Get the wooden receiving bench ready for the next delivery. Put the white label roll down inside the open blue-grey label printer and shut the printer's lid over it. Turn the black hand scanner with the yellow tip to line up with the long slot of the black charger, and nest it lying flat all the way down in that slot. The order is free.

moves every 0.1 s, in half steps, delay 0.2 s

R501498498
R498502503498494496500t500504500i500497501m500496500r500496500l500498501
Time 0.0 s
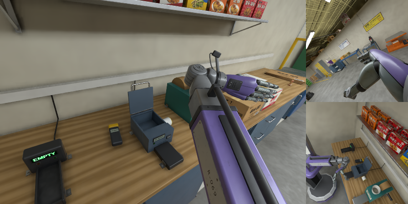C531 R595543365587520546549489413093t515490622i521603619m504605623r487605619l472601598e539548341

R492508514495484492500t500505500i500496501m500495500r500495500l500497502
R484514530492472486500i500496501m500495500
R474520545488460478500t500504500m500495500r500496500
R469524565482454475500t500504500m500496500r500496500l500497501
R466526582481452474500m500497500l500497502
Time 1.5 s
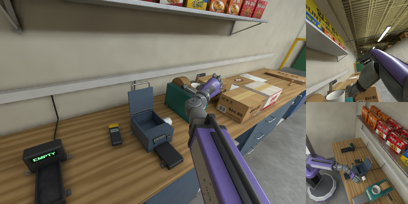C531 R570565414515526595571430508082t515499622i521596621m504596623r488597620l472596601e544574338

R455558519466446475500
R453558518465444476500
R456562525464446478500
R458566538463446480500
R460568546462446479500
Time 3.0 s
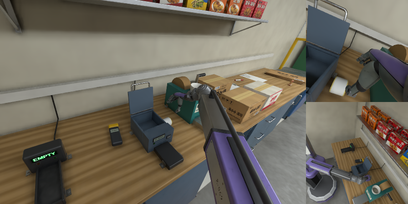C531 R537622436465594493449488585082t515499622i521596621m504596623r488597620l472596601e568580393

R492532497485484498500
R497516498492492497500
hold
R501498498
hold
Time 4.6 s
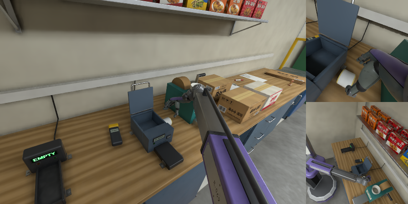C531 R535630435470592477438500579082t515499622i521596621m504596623r488597620l472596601e567585402

R483558485
R488556488500500500500t500502500i500497500m500501500
R495550492t500510500i500493501m500499500
R500536496t500501500i500499500
R502526497t500498500i500502500m500499500
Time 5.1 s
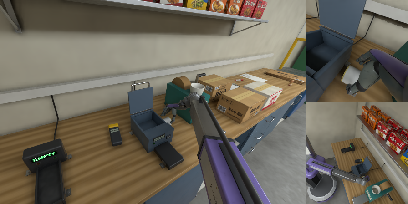C531 R532643432469592476438500579074t515503622i521591622m504593623r488593620l472593603e564597399

R501512498
hold
hold
hold
Rt500503500i500497501m500497500r500497500l501497501
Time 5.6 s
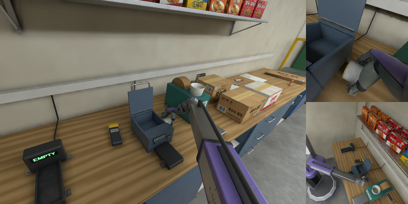C531 R531649432470592476438500579073t515503622i521592622m504592623r488593620l472593603e564601399

Rt500507500i500493501m500493500r500494500l501494502
Rt500510500i500490501m500490500r500491500l501492503
Rt500510500i500489500m500489500r500489500l500492502
Rt500502500m500495500r500495500l500493502
Rt500493500i500505500m500495500r500496500l500498501
Rt501509499i500498500m500498499r500497500l500498501
Rt502523496i499490500m500494499
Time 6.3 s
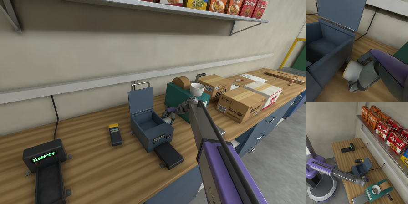C531 R531649432470592476438500579055t515511622i521581623m504581623r488581620l472582606e564601399

Rt502534492i499482499m500492498
Rm500488498r500494499
R502486497t501531491i500479497m501484496l500497501
R502468497500504500500l500496501
R502450497500514500500t501532491m501485497
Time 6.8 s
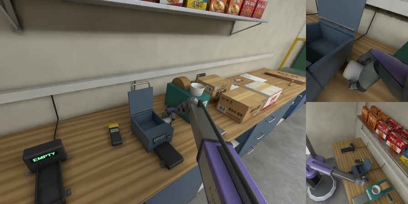C531 R531649432470592476438500579052t516514622i521582623m504581623r487580620l472580607e564601399

R500438496500528500500i499481498
R499430494500540500500t501530492i499483499m500487498
R497428493500548500500t500528493i500485499m500488498
R497428493502552501500t500525494i500486499
R494428491502552501500t500524494
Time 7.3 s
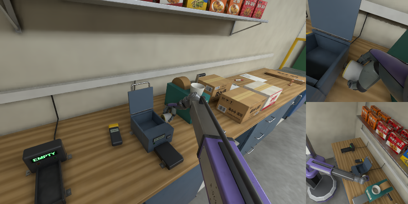C531 R531635432465592483457500590052t516513623i521581623m504580623r487578619l472576607e560587390

R488428488500554500500r501496500
R482430487500552500500t499524494
R473436483500552500500
R462444479500552500500
R450458474501552498500
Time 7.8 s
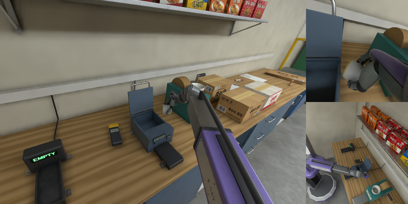C531 R529619431461592499498500600052t516513623i521581623m504580623r488579620l472576607e551575378

R442476471501554498500
R437492468500554500500
R435506469500552500500
R438516471500550500500
R441522473501550498500
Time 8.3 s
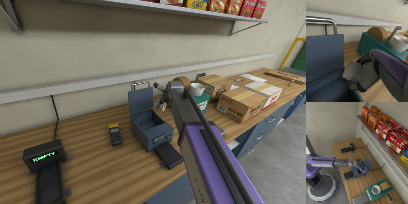C531 R514611425465592519548500588052t516513623i521581623m504580623r488579620l472576607e523568363

R449526476501544498500
R453526478498536499500
R462524481497526501500t498523494m501489497
R473516486498516499500
R486508492500508500500
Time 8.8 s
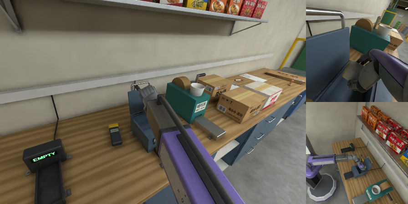C531 R502616420475592530576500565052t516513623i521581623m504580623r488579620l472576607e504573360

R494502494
Rt499525494m500488498r500495499
hold
hold
R499522502
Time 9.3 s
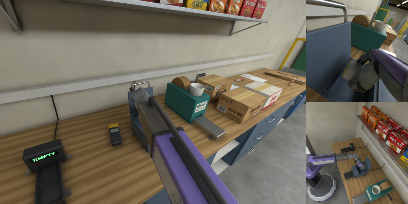C531 R498619418477592532581500559052t515513623i521581623m504580623r488579620l472576607e498575359

R497548505
R497568505
R499572506
R499566502
R500552500
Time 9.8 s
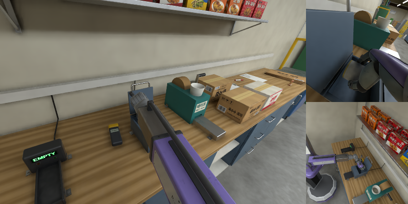C531 R497630419477592532581500559052t515513623i521581623m504580623r488579619l472576607e497586361

R501536498
R501522498
R501510498
hold
hold
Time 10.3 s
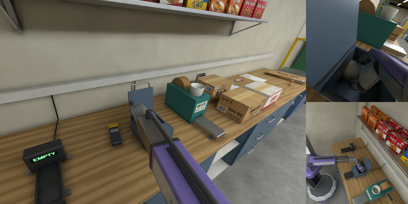C531 R497641420477592532581500559052t515513623i521581623m504580623r488579619l472576607e497594361

hold
Rt500513498i500493500m500494499r500498500
R503498499t501500500i500501500m501500500r500501500
Rt500499500m500501500l500501500
R502496497m500501500r500501500
R502494497t499500500i500501500m500501500r500501500l500502500
R501490498t499499500m500501500r500502500l500502500
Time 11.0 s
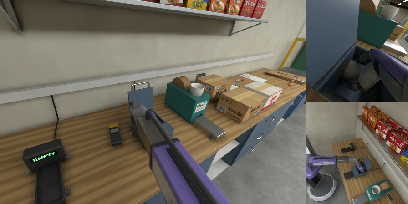C531 R497641420477592532581500559056t515511623i521582623m504581623r487580619l472577607e497594361

R501478498t500495499i500505500m500505500r500505500l500505499
R501464498t500492499i500508500m500508500r500509500l500508498
R503442495t500496499m500506500l500508498
R506430494i500503500l500508498
R506448494t500502500i500499500
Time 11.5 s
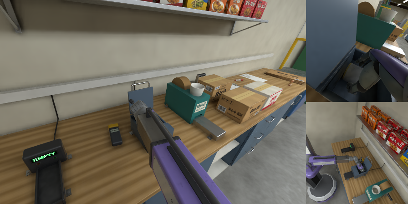C531 R497636420477592532581500559069t515504622i521589623m504587623r487587619l472584606e497590361

hold
Ri500499500
hold
R501498498
R502488497t500503500i500495500m500497500r500496500l500497501
R505470491t500507500i500491500m500493500r500493500l500494502
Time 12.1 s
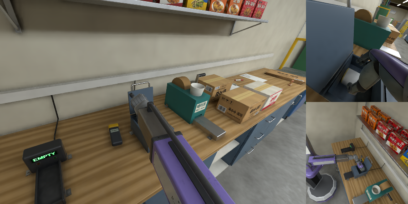C531 R497628419477592532581500559068t515506622i521589623m504589623r487590619l472590604e498582360

R507454488505494496500t500510500i500489500m500490500r500490500l500491502
R509442489515480491500t500510500i500489500m500489500r500489500l500490502
R506438494524466484500t500507500i500489500m500489500r500489500l500491502
R505434496531458479500t500505500m500489500r500489500l500493501
R502436501534454479500t500505500m500494500r500495500l500493501
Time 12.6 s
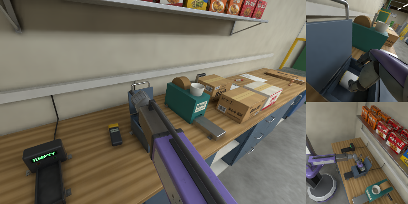C531 R498618418478591535575492566045t515516622i521575623m504577623r487578619l472579607e501576354

R500436504534452479500t500506500i500497500m500496500r500496500l500494500
R497438508534454479500t500507500r500498500
R498438511536454480500t500504500
R496440514534452479500t500503499m500498499
R494442517533452481500t501510497i500495499m500497499
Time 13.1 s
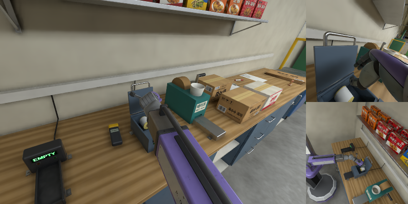C531 R498603419478584550544463582029t515524622i521568623m504568623r487569619l472570608e509574346

R496446518532456482500t500502500i500501500m500499500
R498454518528464485500t501507499i500497500m500498500
R497460517525468487500t499496501i500502500m500502500
R496464518522470488500i500501500
R495464520523470489500m500502500
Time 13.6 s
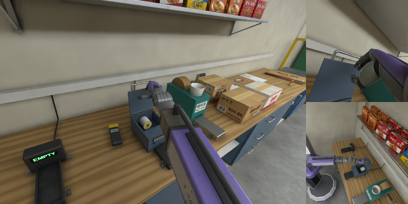C531 R496589424470573561503437577021t515531621i521567623m504566623r487568619l472569607e520573348

R494462522525468487500
R494464522525468487500
R491468523521470489500
R492478521516478493500
R492488516509488496500
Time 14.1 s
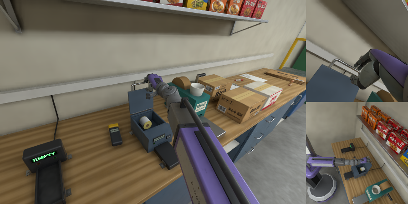C531 R494580429462565566475424561025t515527622i521567623m504568623r487568619l472569607e527571356

R496496507
R499496502502498501500
hold
hold
hold
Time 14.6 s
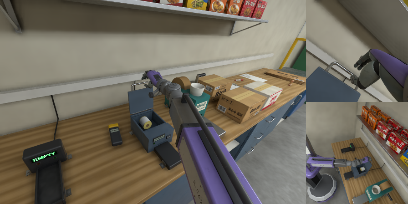C531 R492578433457562566466421552025t515527622i521567623m504568623r487568619l472569607e529570363

R495510509
R486522519
R479530530
R481528526
R498516503
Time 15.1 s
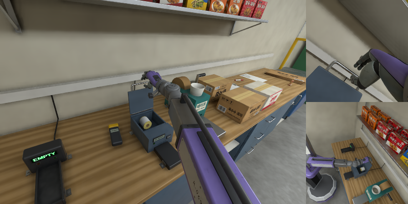C531 R491580435457561566467421552025t515527622i521567623m504568623r487568619l472569607e528572365

R517504476498500499500
R534498448497498498500
R543496435497494498500
R550502423497490498500m500499500
R555512419495488497500
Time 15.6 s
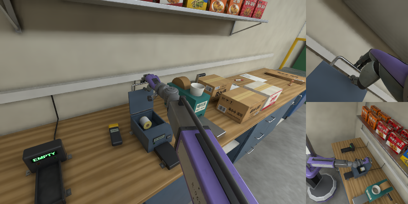C531 R493584432457563565465422552026t515527622i521568623m504568623r487568620l472569607e531575360

R556526417495486497500
R554538420493484496500
R551552426493486496500
R546564432493486493500
R540574440493486493500
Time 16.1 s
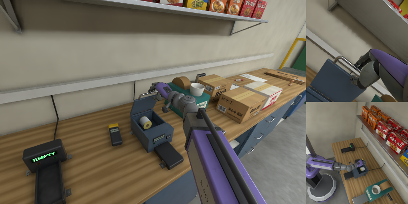C531 R506590412452566557457425551025t515527622i521568623m504568623r487568619l472569607e546579345

R533580450493486493500
R528586459493488493500t501501500
R522586469493488493500
R516574477493492493500
R511558486494494494500
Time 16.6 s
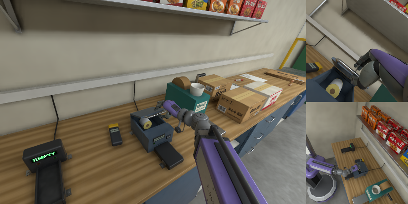C531 R513609399450571550449430550026t515527622i521568623m504567623r487568619l472569607e553590338

R508540491
R506524494497500498500t500502500
R503510495
R504502493
hold
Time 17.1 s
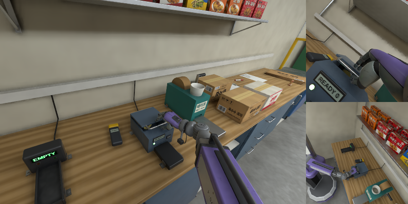C531 R516623396451575545445434550025t515527622i521568623m504567623r487568619l472569607e556599338

R504498493
R503498495t499501500
R503498495
R503498495
R503498495
